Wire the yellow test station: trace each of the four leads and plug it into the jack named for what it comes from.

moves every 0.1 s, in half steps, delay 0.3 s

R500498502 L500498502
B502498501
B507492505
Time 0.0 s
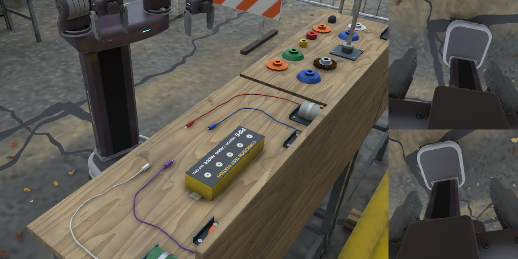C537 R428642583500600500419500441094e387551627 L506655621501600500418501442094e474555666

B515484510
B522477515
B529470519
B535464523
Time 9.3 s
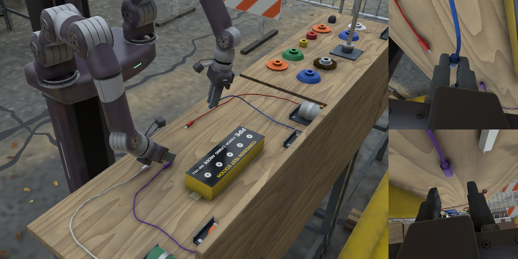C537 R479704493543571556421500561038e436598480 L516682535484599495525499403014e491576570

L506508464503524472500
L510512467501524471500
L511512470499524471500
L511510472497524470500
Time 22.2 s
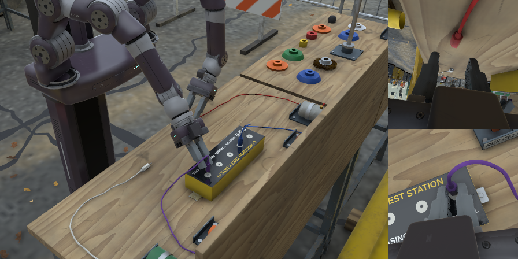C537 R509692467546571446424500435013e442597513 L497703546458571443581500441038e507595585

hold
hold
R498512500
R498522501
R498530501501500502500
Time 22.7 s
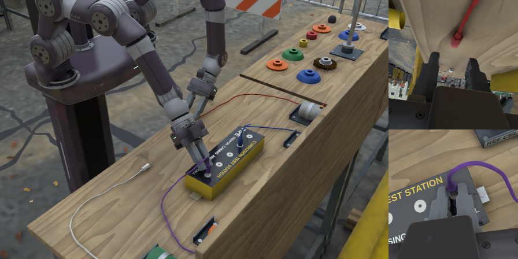C537 R509693467546571446424500435013e442598513 L497703546458571443581500441038e507595585

R498534501505500505500
R496538501
R496536501507498506500
R496534501509498506500
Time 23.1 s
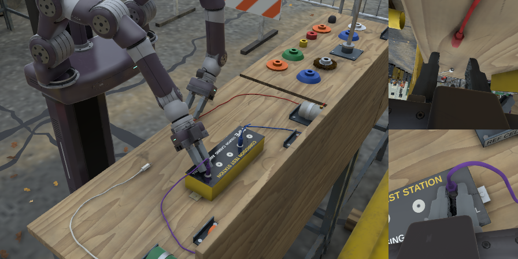C537 R509695467546570445423499436013e443601513 L496703547458571443581500441038e507595585

R496530501
R496516501505498505500
R496500501501500502500 L503502497
R496496499 L500518498500502500500
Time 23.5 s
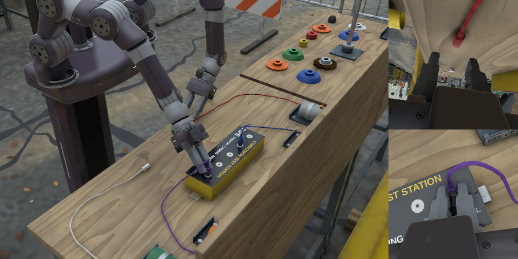C537 R509696467546570445423500436013e443601513 L496703547459571443581500441038e507595585

R496494499500500500500 L496532499
R498496500 L496534501
R498498500 L498524501
R498498501500500500500 L498514501500500498500
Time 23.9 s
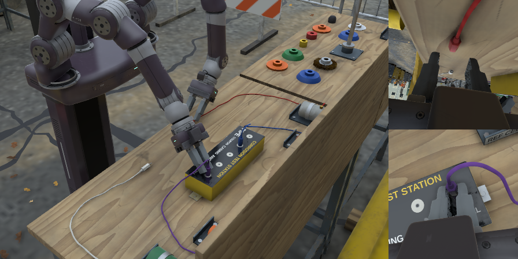C537 R509696467546571446424500435013e442600513 L497707546458571443580500440038e509599584

hold
hold
hold
hold
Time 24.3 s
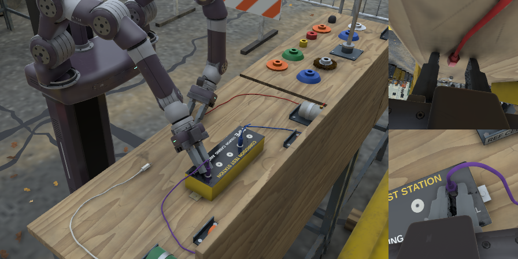C537 R509696467546571446424500436013e442600513 L497711546458571443580500440038e510602583

R496498499500500500524 L498498500500500500463
hold
hold
R498498501
hold
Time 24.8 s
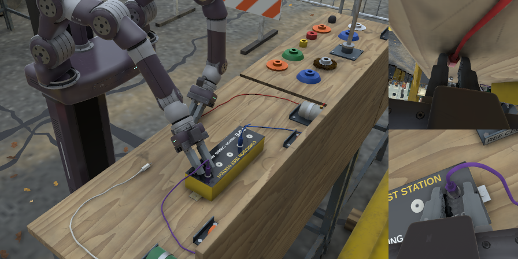C537 R509696466546571446424500436037e442600513 L496711546458571443580500440014e510602583

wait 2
R487494513503502503500
R476488525509506506500
R473484529516512512500
R473486527523518518500
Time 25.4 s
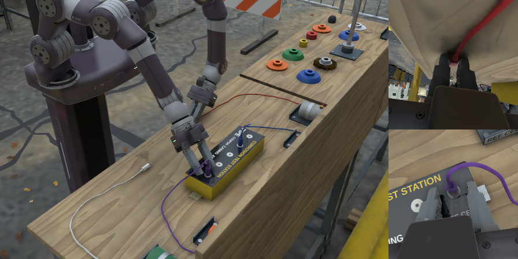C537 R508696467545571446423500436037e442600513 L496711546458571443580500440014e510602583

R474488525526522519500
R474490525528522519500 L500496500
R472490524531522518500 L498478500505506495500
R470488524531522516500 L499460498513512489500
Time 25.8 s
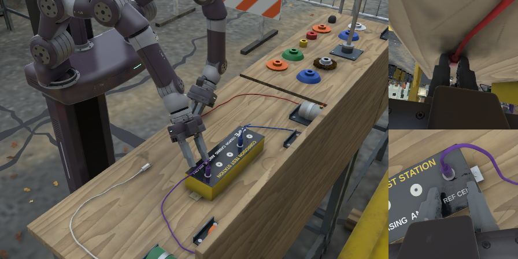C537 R503692473531583453416500445037e446589514 L496711546458571443580500440014e510602583

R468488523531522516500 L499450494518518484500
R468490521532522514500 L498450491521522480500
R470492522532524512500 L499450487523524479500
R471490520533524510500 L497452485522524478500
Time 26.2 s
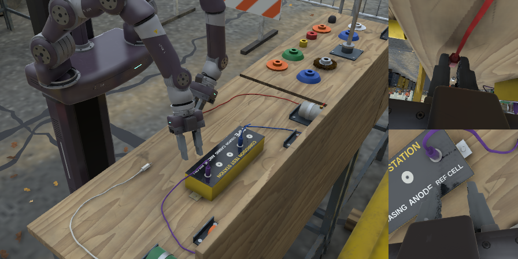C537 R497690478514594468409500459037e449581511 L497704546459578452576499434015e504592581

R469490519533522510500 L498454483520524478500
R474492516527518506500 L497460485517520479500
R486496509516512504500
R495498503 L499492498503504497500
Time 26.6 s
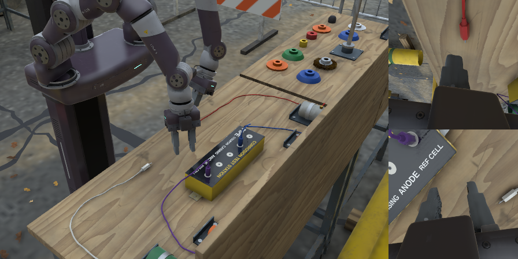C537 R492688481504599486404500473037e447580508 L497695543465589470565499424000e496582576

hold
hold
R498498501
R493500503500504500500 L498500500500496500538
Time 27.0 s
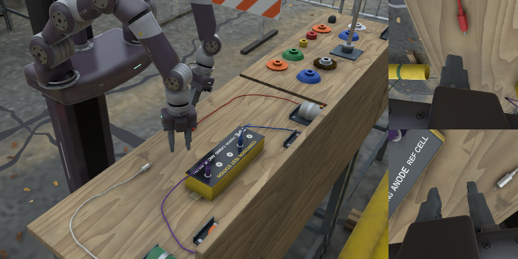C537 R489688483501600496402500480037e446580506 L497691541471593478559500419000e490576574

R478504507504516501500 L502512499497486503500
R462510512508530500500 L506522499492474508500
R456512512515536499500 L506526499487470513500
R456512512518536500500 L506524499484470515500
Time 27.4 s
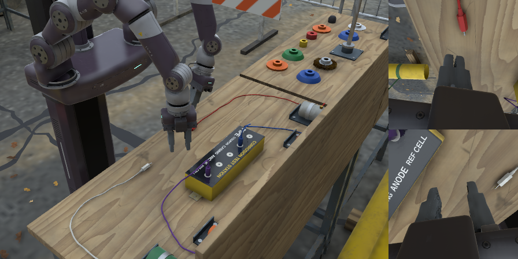C537 R488688483500600496401500484037e446579506 L497692541470592476562500422034e491577574

R458512511523532499500 L506520499482474516500
R460512511525532498500 L506518499479476518500
R463512510526530496500 L504516501475476517500
R465510508526528494500 L501516502476478515500
